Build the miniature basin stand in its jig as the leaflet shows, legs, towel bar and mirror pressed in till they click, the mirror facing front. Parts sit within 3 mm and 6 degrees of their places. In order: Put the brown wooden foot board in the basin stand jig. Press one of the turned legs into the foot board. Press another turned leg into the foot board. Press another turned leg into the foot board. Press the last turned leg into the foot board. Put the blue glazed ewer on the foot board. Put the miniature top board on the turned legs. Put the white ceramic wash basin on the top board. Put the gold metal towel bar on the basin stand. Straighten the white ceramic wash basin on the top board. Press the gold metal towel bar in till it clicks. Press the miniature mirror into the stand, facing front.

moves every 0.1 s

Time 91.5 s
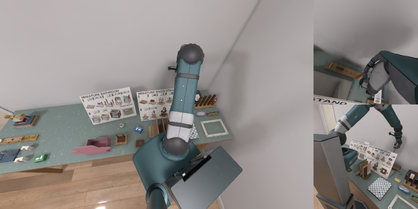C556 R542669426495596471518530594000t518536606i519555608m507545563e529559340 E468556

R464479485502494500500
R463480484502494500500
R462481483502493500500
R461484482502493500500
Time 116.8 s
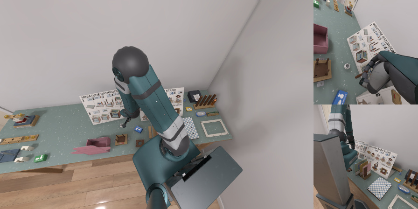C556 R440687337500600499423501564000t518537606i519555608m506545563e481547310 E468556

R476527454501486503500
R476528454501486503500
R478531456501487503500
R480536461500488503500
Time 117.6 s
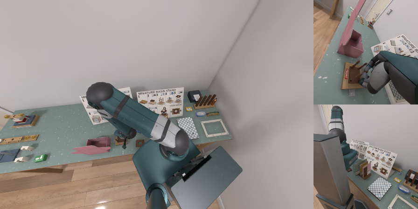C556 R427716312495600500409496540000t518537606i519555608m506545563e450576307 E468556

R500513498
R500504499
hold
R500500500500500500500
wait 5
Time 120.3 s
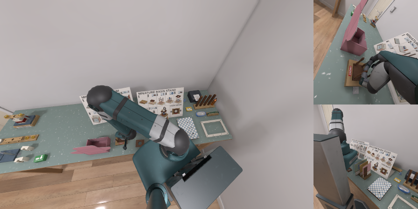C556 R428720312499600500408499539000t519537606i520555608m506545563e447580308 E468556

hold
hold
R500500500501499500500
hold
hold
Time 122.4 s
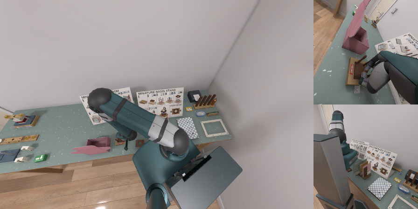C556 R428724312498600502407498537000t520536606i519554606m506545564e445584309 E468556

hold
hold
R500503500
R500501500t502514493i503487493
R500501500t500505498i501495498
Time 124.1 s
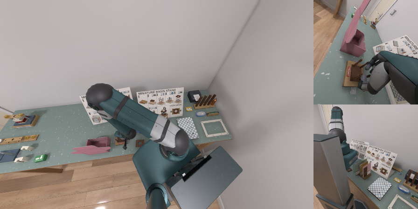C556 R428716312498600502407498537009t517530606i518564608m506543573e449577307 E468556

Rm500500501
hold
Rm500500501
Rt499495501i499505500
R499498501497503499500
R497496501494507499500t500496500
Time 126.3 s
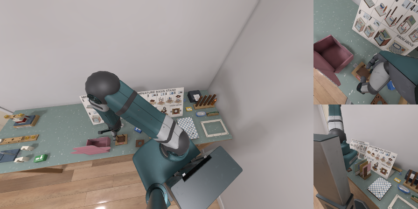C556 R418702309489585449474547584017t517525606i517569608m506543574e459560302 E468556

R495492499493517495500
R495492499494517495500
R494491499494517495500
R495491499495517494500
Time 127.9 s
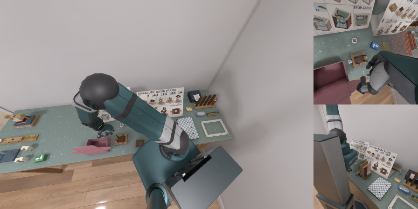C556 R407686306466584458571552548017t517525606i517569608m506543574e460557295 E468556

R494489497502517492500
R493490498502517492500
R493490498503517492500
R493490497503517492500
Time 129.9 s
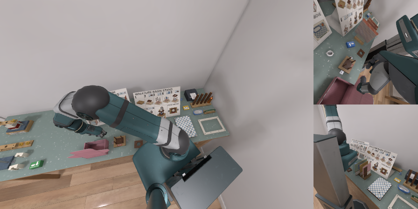C556 R400676304477597490597523499017t517525606i517569608m506543574e454564292 E468556

B487501449
R500500501 B485501441
B483501435
R501499501 B482501430
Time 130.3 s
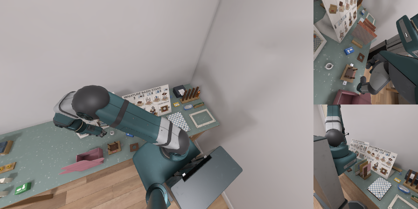C556 R400676304477597490597523499017t517525606i517569608m506543574e453564292 E468556

B481501425
B480502421
B479502418
B478502418
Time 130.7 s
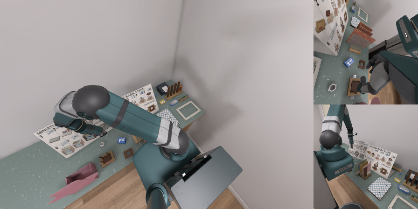C556 R400676304477597490597523499017t517525606i517569608m506543574e453564292 E468556

B478502418
B479502418
B480502420
B480502424
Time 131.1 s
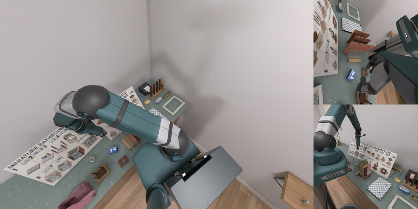C556 R400675304477597490597523499017t517525606i517569608m506543574e453564292 E468556

B481501429
B483501434
B485501440
B487501447
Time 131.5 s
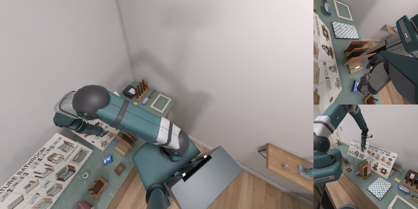C556 R400675305477597490597523499017t517525606i517569608m506543574e454564293 E468556

B489501456
R500500499 B491501464
B493501474
R500500499 B496501484
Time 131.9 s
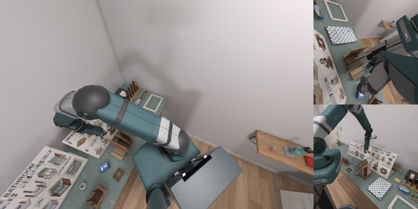C556 R400676304477597490597523499017t517525606i517569608m506543574e453564292 E468556

R500500498 B499500492
B505500490
B515500478
R499501503 B526500462
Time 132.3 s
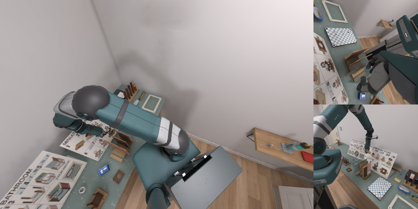C556 R400675304477597491597523499017t517525606i517569608m506543574e452564293 E468556

R499501505 B536499446
B544498434
R501500503 B549497426
B551496424
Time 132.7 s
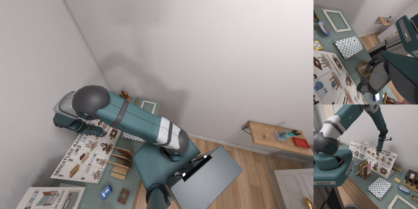C556 R400676304477597490597523499017t517525606i517569608m506543574e453564292 E468556

B552496423
B549496429
B544497435
B537498446
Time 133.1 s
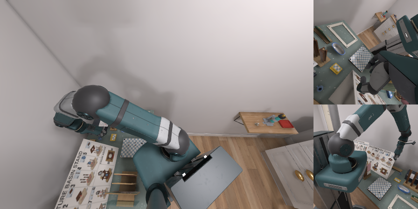C556 R400676304477597490597523499017t517525606i517569608m506543574e453564295 E468556

R501499498 B528498460
B518499475
R501499497
R501499495
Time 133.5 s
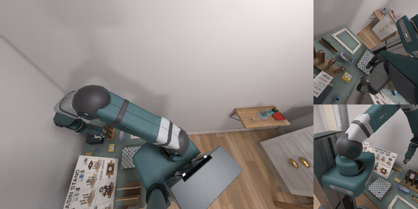C556 R400676304477597490597523499017t517525606i517569608m506543574e453564291 E468556

hold
hold
R499500502
hold
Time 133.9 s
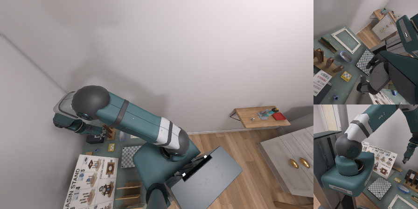C556 R400676304477597490597523499017t517525606i517569608m506543574e453564291 E468556

hold
hold
hold
hold
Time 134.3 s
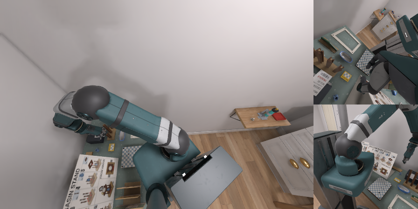C556 R400676304477597490597523499017t517525606i517569608m506543574e453564292 E468556

R500503500e500503500
R500511500e500511500
R500519500e500519500
R500522500e500522500
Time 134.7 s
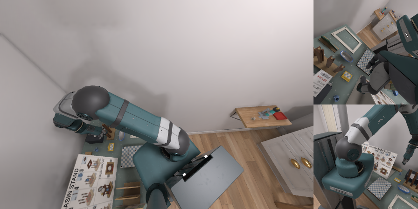C556 R400676304477597491597523499017t517525606i517569608m506543574e452565292 E468556

R500519500e501520500
R501512500e501513500
hold
hold
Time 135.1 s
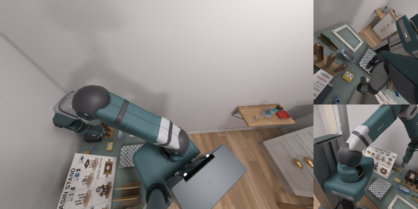C556 R400675304477597490597523499017t517525606i517569608m506543574e453563291 E468556

hold
hold
R493509497500499500500
R486519493500498500500
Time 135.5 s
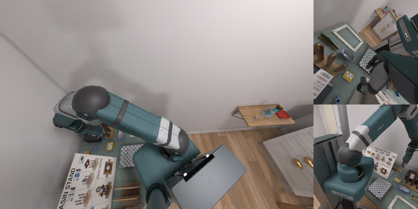C556 R399677304477597490597523500017t517525606i517569608m506543574e452565291 E468556

R480528490500497500500
R478530489500497500500
R477531488500497500500
R477531488500497501500
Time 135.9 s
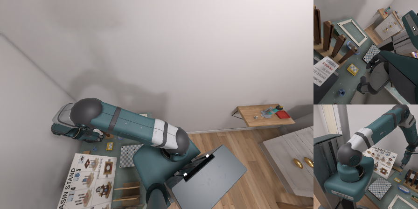C556 R390689299479597490598522504017t517525606i517569608m506543574e443578289 E468556

R477532488500496501500
R477532488
R477531489500497501500
R478530490500497501500
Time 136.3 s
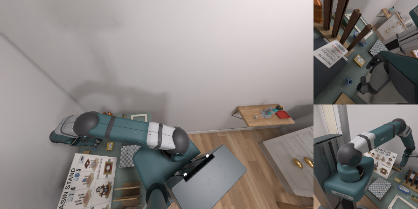C556 R380702294479597489597522508017t517525606i517569608m506543574e436594286 E468556

R483525492
R487518494500499501500
R493509497500499501500
R498503499
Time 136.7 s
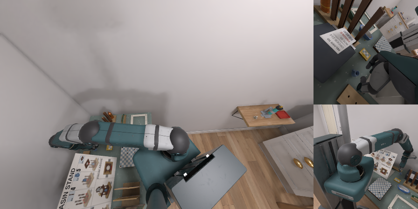C556 R374710291479597488597522511017t517525606i517569608m506543574e434607285 E468556

hold
hold
hold
R501511500
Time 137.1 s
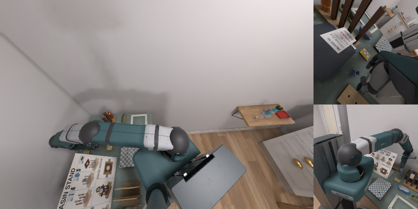C556 R374710291479597488597522511017t517525606i517569608m506543574e434607285 E468556

R501523500
R501528500
R500527500
R500521500
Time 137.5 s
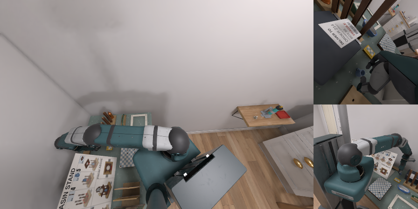C556 R375721291479597488597522511017t517525606i517569608m506543574e433616285 E468556

R500515500
R500507500
hold
hold
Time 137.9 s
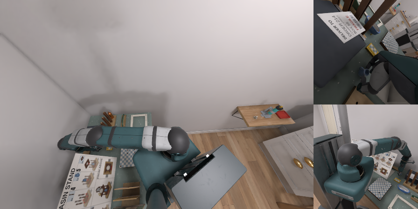C556 R375725291479597488597522511017t517525606i517569608m506543574e433620285 E468556

Rt501505500i501495500
hold
Rt500504500i500495500
Ri501495500
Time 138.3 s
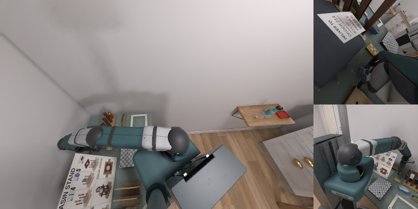C556 R374725291479597488597522511011t518529607i518565608m506543574e433620285 E468556

Rt500501500i501495500
Rt500502500i501495500
Rt500503500i500495500
Rt500504500i500495500
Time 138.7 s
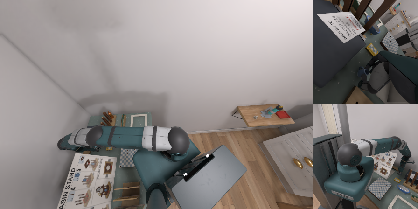C556 R374725291479597488597522511006t518531607i519560608m506543574e433620285 E468556

Rt500500499i500499499
Ri500498498m500500498
Rt500500499m500500497
Rt500503499i500497499m500500497
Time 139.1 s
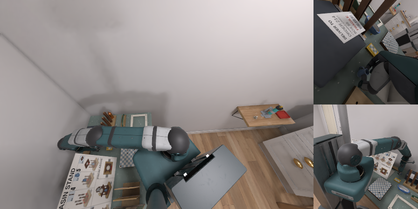C556 R374725291479597488597522511005t518531606i518559608m507544573e433620285 E468556

Rm500500497
hold
hold
R500498500
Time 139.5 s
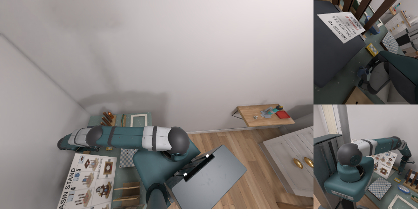C556 R374725291479597488597522511004t518532607i518559609m507544570e433620285 E468556

R500495500
R500494500
R500494500
hold
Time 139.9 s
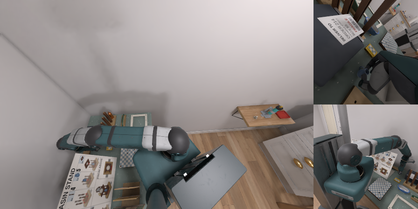C556 R374723291479597488597522511004t518532607i518559609m507544570e433618285 E468556

hold
hold
Rt500503499i501494497m500500499
Rt500504498i501493496m500500497
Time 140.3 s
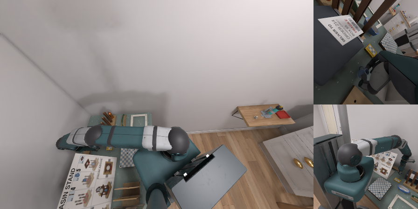C556 R374722291479597488597522511004t518532607i518559609m507544569e433617284 E468556

hold
Rm500500497
Rm500500497
hold
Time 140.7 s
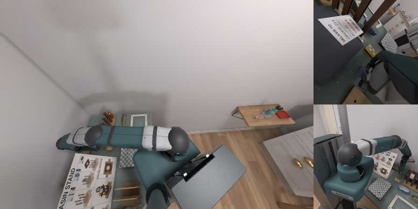C556 R374722291479597488597522511004t518532607i518559609m507544565e433617285 E468556

hold
Rm500501498
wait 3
R501488501
R501476501
